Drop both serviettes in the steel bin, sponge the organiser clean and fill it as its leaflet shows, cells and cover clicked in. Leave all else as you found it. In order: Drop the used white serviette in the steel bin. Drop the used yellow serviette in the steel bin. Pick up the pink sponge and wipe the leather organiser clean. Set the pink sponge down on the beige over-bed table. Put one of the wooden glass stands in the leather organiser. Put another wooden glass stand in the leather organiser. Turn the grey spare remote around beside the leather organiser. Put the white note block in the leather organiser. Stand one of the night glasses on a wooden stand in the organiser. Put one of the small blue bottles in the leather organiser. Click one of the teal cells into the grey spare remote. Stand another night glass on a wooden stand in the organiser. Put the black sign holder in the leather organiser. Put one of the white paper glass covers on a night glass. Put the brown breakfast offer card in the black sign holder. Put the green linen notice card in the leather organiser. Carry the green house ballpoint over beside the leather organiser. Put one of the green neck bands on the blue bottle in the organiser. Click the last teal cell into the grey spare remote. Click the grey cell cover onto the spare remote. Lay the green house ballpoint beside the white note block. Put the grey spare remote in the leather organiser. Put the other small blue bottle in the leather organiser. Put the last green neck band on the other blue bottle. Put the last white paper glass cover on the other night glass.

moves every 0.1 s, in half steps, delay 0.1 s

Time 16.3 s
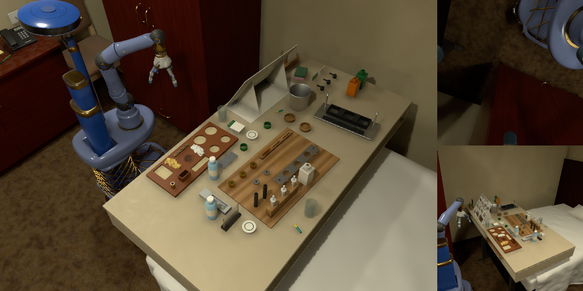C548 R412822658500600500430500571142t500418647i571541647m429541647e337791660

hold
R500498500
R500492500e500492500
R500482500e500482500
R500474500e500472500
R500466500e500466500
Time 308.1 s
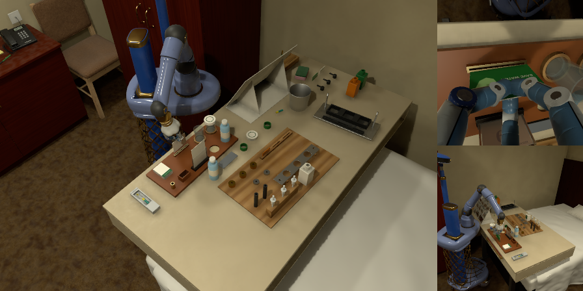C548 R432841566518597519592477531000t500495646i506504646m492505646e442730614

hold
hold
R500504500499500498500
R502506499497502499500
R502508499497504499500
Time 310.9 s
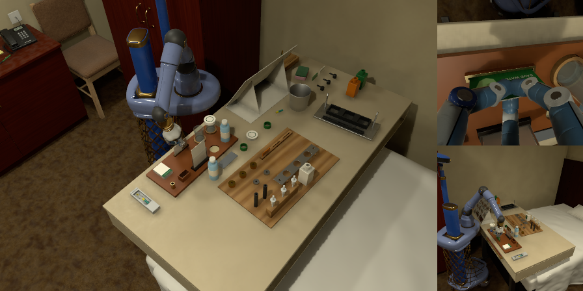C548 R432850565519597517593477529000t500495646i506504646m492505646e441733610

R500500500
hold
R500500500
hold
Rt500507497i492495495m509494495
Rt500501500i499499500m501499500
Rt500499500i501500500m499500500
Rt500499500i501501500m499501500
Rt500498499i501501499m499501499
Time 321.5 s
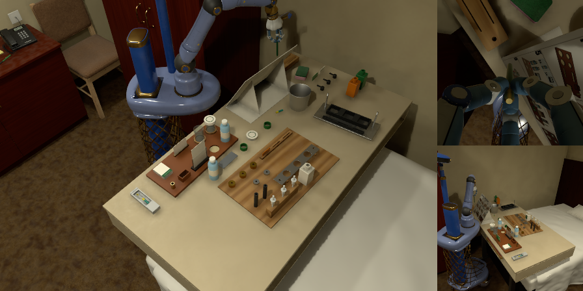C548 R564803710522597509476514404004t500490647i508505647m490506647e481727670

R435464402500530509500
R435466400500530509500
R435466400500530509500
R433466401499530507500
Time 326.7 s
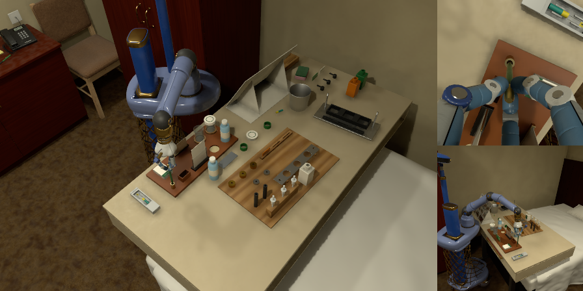C548 R427826509496599485431508572005t500489647i509504647m490506647e452749595

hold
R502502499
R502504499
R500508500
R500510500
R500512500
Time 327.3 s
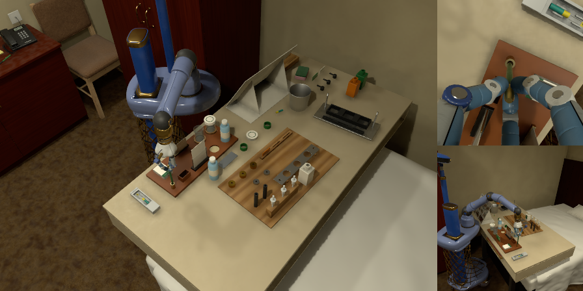C548 R428827509496599485431508572005t500489647i509504647m491506647e452749595

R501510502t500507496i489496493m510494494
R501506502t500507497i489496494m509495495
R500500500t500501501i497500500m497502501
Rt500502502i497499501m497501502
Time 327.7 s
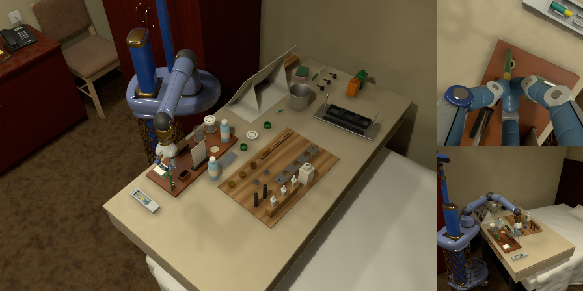C548 R428828509496599485431508572000t500493645i507503646m494504645e452749595

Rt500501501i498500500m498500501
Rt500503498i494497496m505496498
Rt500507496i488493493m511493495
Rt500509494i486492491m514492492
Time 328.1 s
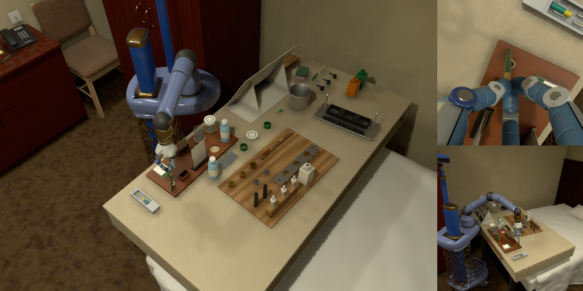C548 R428828509496599485431508572000t500494647i507504647m492505646e452749595

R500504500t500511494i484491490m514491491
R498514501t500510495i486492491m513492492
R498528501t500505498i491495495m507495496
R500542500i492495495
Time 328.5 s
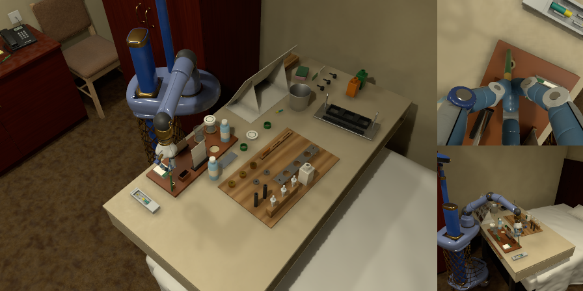C548 R428828509496599485431508572000t500495646i506504647m494505646e452749595

R501554497
R499556494504500500500
R499554494
R499528492i493494496
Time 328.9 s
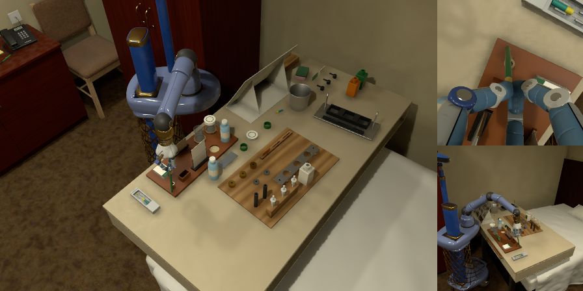C548 R428833510496599485431508572000t500496645i505504646m495508646e452751594

Rt500505498i491494495m508492495
Rt500506497i489493494m509491494
Rt500508496i487493492m510491493
Rt500509495i486492491m511491492
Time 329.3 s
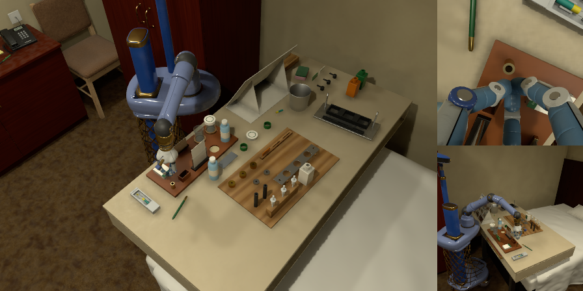C548 R427837509496599486431507572000t500495646i507504647m495506647e452752593

Ri485491490m512490491
R500498500t500509495
R500498500t500502499i494497496m503495497
Rt500501499i495497497
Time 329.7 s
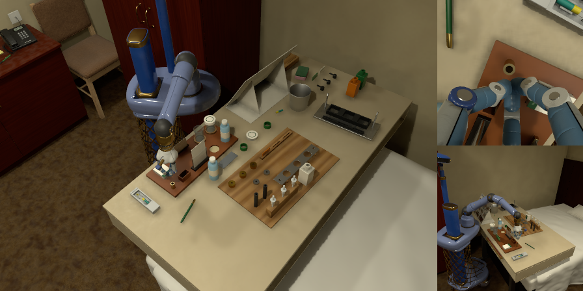C548 R427837509496599486431507572000t500495646i506504647m495506647e452752593

hold
Ri495497497
hold
Rt500502499i495498497m503497498
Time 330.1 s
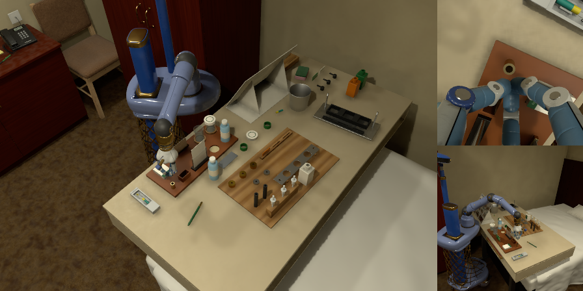C548 R427836509496599486431507572000t500493646i507504647m494505647e452752593

Rt500497500i500501498m498499499
Rt500490500i507505499m492503500
Rt500486500i511507500m489505500
hold
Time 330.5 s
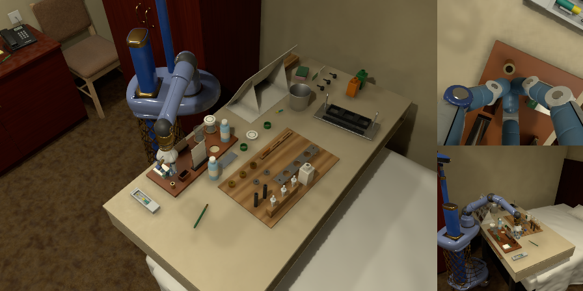C548 R427836509496599486431507572003t500490646i508505646m492505646e452752593

Rt500495500
Ri502501500
hold
hold
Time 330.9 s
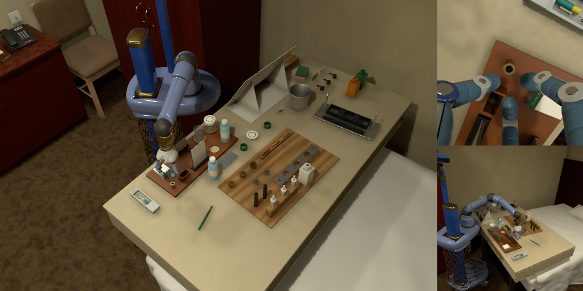C548 R427836509496599486431507572025t500479646i518511647m483510646e452752593

Ri500499500
hold
hold
hold
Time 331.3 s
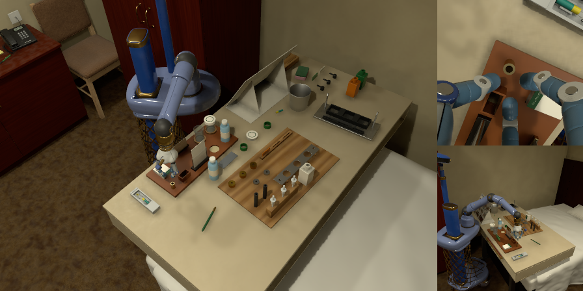C548 R427836509496599486431507572025t500480646i518510647m482510647e452752593

hold
R500500500
hold
hold
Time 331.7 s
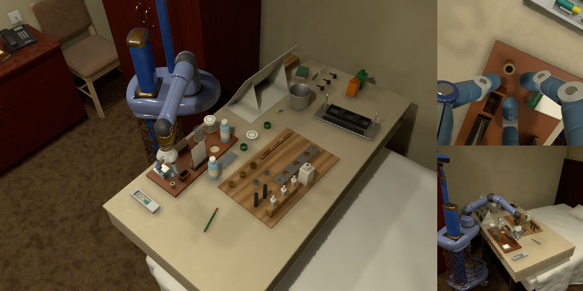C548 R427836509496599486431507572025t500480646i518510647m482510647e452752593

R500500500
hold
hold
R500494500
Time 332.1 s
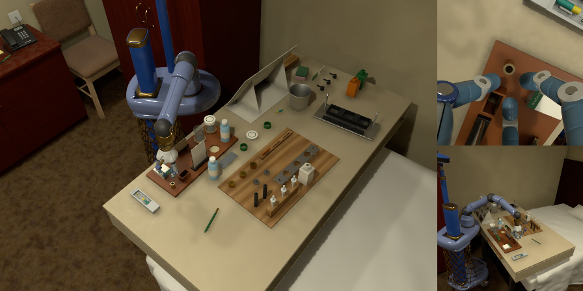C548 R427837509496599486431507572025t500480646i518510647m482510647e452752593

R501488502
R504476505500498500500
R511468510501492502500t500497501i503502500m497502500
R527462523502482504500t500491501i508505500m492505500
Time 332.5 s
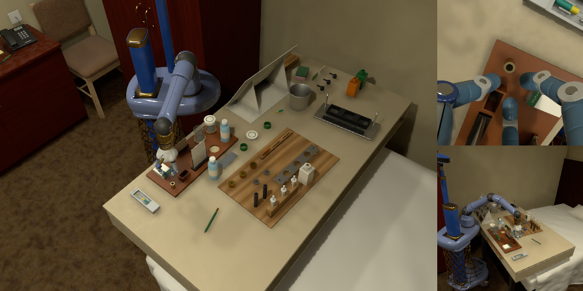C548 R428834509496599486430507571025t500480646i518510647m482510647e452751594

R545460539502470504500t500486500i512507500m488507500
R566462556504456505500
R581466570507446506500
R593470577508440508500
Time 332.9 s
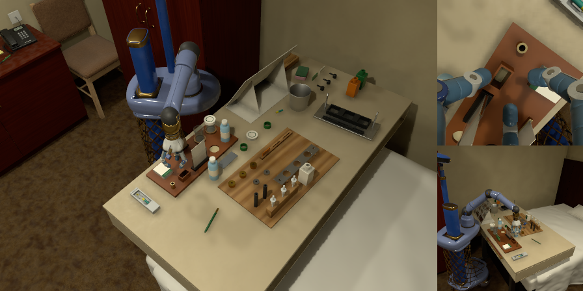C548 R437826517496599486417504555048t500467647i527516647m473516647e456742602

R594478581507438506500
R594488581507438506500
R596494580507438506500
R596502580507438506500
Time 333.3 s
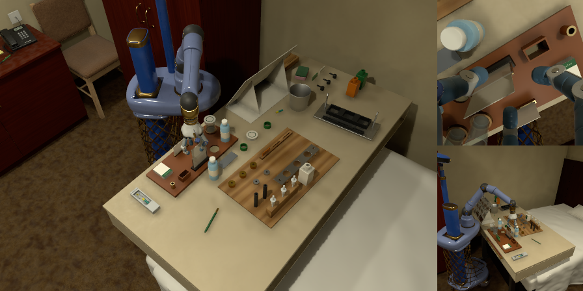C548 R457821534497599488401498513053t500465646i530517647m470517647e461731618

R594510581507438506500
R594518581507438506500
R596522580506438504500
R593526579507438501500
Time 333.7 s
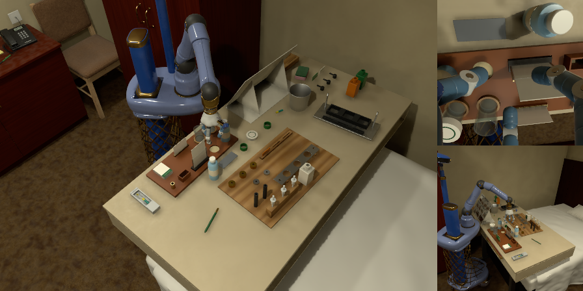C548 R477823551497600491406494467053t500465646i530517647m470517647e463726628

R591526578507438501500
R591528578505440502500
R593530577505440502500
R591532578505440502500
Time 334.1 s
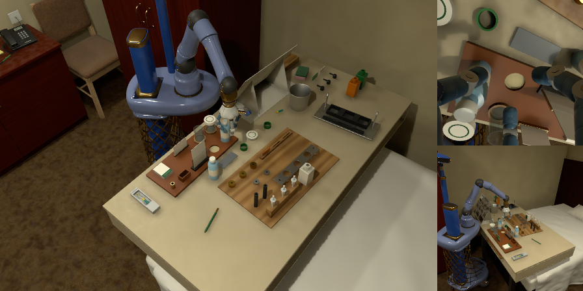C548 R498829568498600493431494428053t500465646i530517647m470517647e466725634

R591532578505440502500e525508502
R592534580504438500500
R591536578506440499500
R590536576506440499500
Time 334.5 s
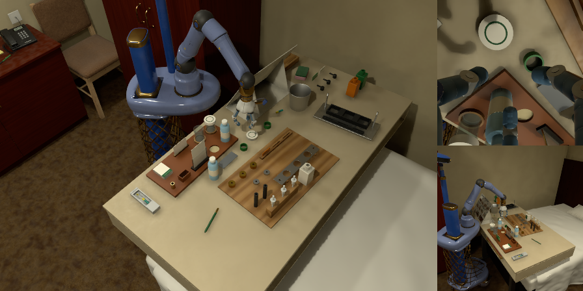C548 R518836585498600496470495405053t500465646i530517647m470517647e472727635

R589536575504440498500
R580532568504448498500
R567526558504456498500
R549520542504466498500
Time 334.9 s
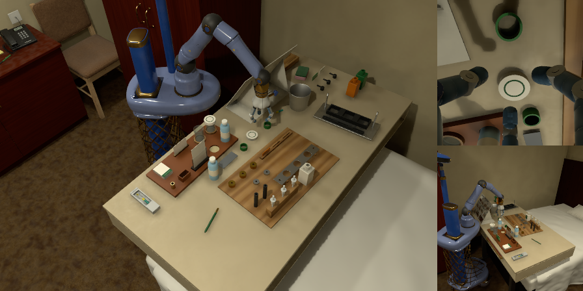C548 R536844601499600498512499401053t500465646i530517647m470517647e482732635

R531512526501480497500
R515504513501490497500
R504500505
hold
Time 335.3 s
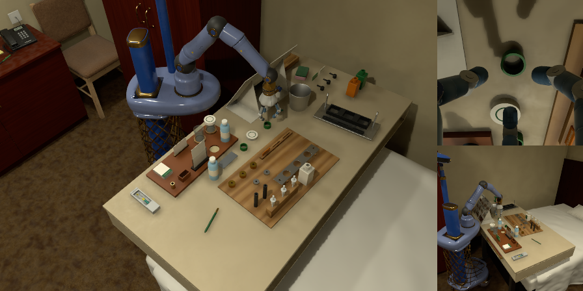C548 R544847607499600499530500405053t500465646i530517647m470517647e486734635

hold
R501510497
R503524497
R505544496
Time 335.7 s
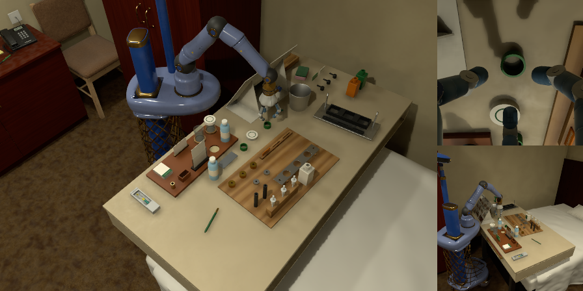C548 R544848607500600500530500405053t500465646i530517647m470517647e487735635

R505558498
R504560498
R502552499
R500536500
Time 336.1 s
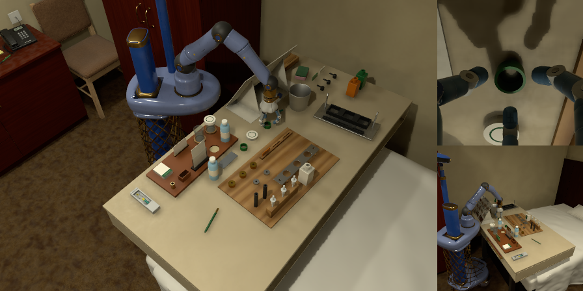C548 R545859606499600500530500405053t500465646i530517647m470517647e492740632

R500520500
R500508500
hold
hold
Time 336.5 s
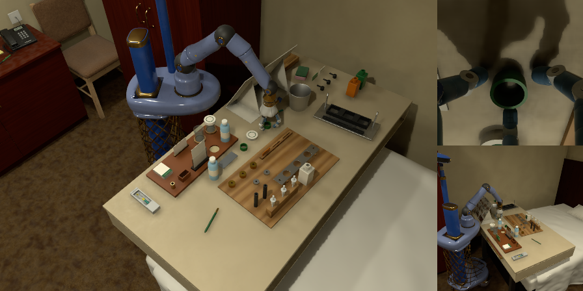C548 R545864606500600500530500405053t500465646i530517647m470517647e495743631

hold
Rt500504500i495497500m504497500
hold
Rt500504500i495497500m504498500
Rt500504500i495497500m504498500
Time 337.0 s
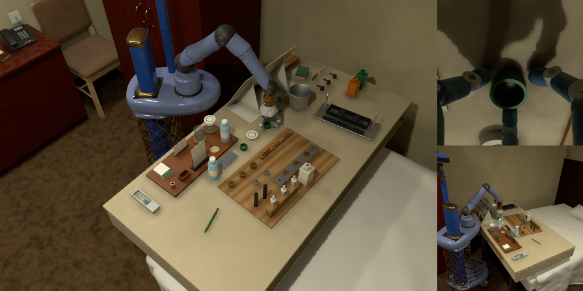C548 R545864606500600500530500405045t500469646i526515647m473515647e495743631

Rt500504500i495497500m504498500
Rt500504500i495497500m504498500
Rt500504501i495497500m504498500
Rt500500501i498499499m501499500
Rt500504499i493496497m506496498
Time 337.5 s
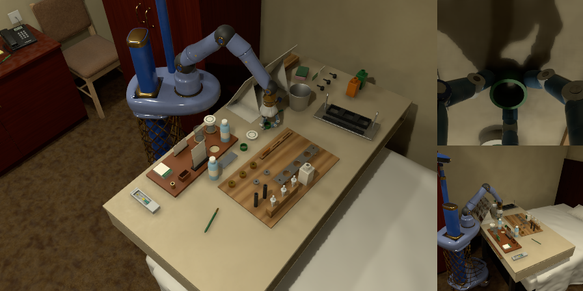C548 R545864606500600500530500405036t500473647i521512647m477513647e495743631

Rt500508496i488493494m511493495
Rt500511495i486492493m515492493
hold
hold
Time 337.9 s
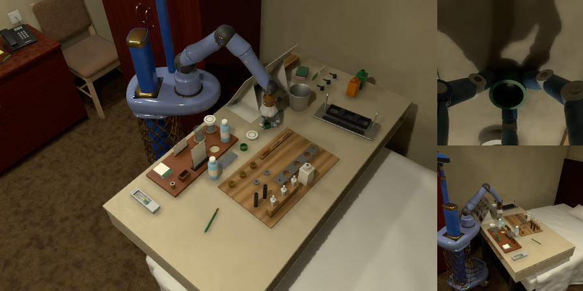C548 R545864606500600500530500405034t500474646i520511646m478512646e495743631

hold
R500494500
R497486499
R490476498
R482464493502498499500
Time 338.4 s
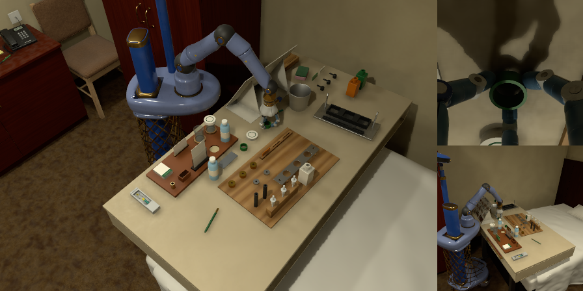C548 R545863606500600500530500405033t500474646i520511646m478512646e494742631

R465450485502494499500
R449440479500490500500
R431432471500488500500
R418430466501486502500
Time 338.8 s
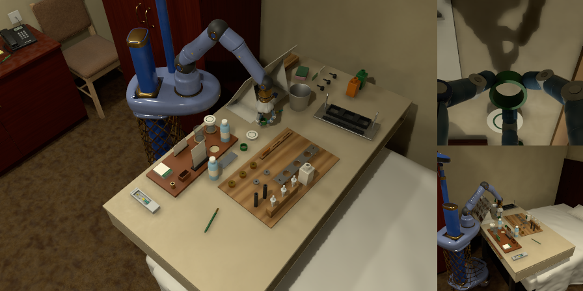C548 R538853603501600500534500406033t500474646i520511646m478512646e485735632

R412430464501486502500
R410432463501484502500
R410434463501484502500
R407436462501484502500
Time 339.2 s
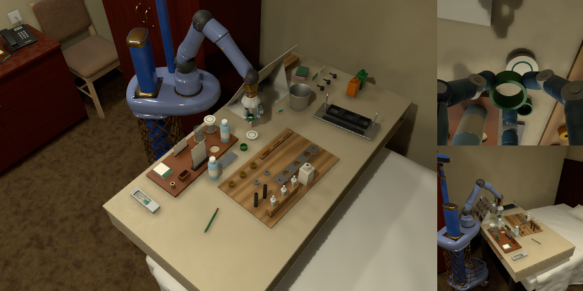C548 R520838596501600500544500410033t500474646i520511646m478512646e469725635

R407442462501484502500
R407450462501484502500
R417464464501486502500
R429482472501488502500
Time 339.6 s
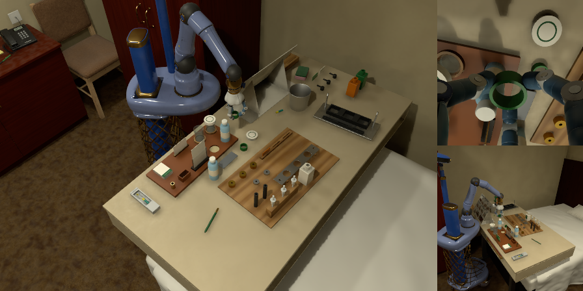C548 R500826589501600500554500416033t500474646i520511646m478512646e456720641

R449496479499490503500
R468502486
R484502494
hold
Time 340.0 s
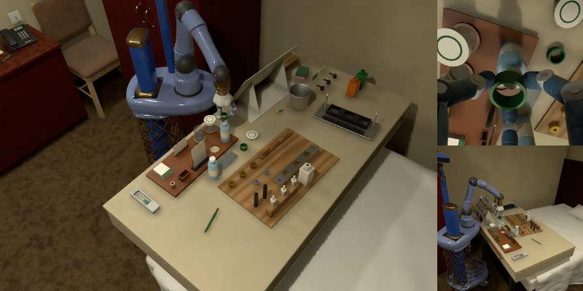C548 R489824584501600500560500420033t500474646i520511646m478512646e452718643

R499500498
hold
R500500500
hold
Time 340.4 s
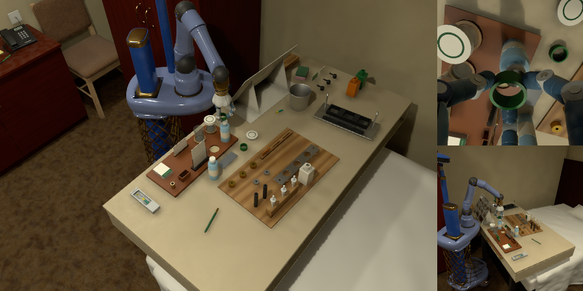C548 R488824584500600500560500420033t500474646i520511646m478512646e452719643

R502500499
R507502497
R510504498
R510506498499498503500
R508508499
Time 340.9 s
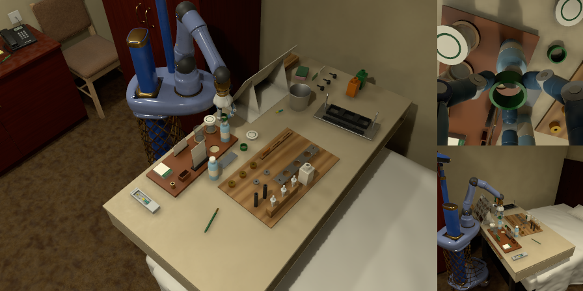C548 R489825583500600500560500420033t500474646i520511646m478512646e452719642

R504510498500500500500
R500506500
R500502500
hold
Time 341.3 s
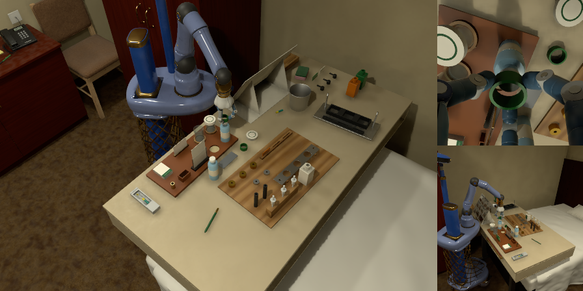C548 R490826583499600500560501420033t500474646i520511646m478512646e454719640

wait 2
R500502500
R500506500
R500510500i488492494m514494494
R500510500
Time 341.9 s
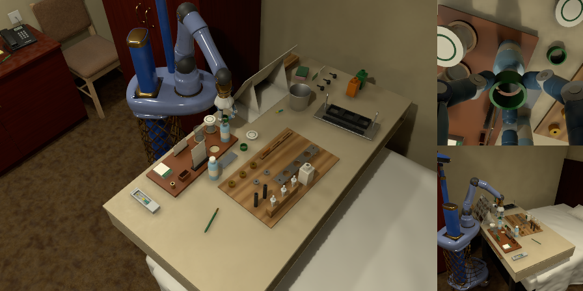C548 R490827583499600500560500420033t500474646i520511646m478512646e454719640

R500510500
R498510501
R498508501
hold
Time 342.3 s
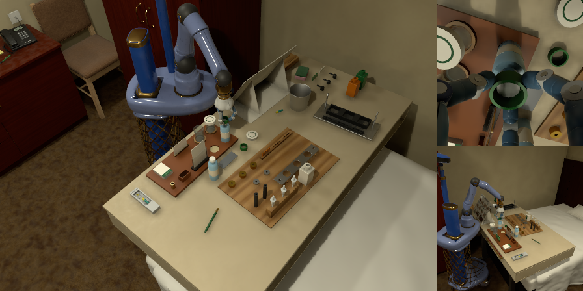C548 R490829583499600500560501420033t500474646i520511646m479513646e454720639

hold
Ri487493494m512492494
hold
R500504500
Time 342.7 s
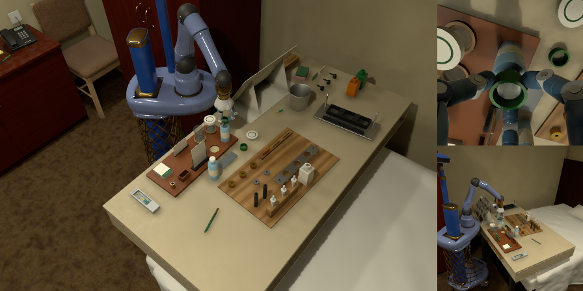C548 R490830583499600500560500420033t500474646i520511646m478512646e455720639

R500510500
R502516499498500501500
R502520499
R500520500
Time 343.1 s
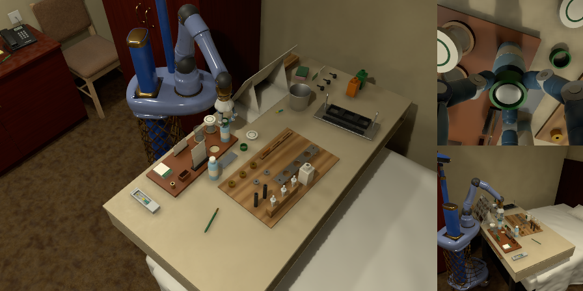C548 R490832583499600499560500420033t500474646i520511646m478512646e455720638

R500512500
R500506500
hold
hold
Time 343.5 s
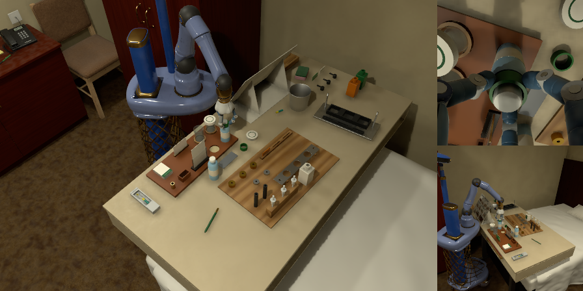C548 R490835583499600499560500420033t500474646i520511646m478512646e456721637

hold
Rt500505498i493497498m507497498
Rt500501500i499500500m501500500
Rt500499500i501500500m499500500
Rt500498500i501500500m499500500
Rt500498499i502501499m498501499
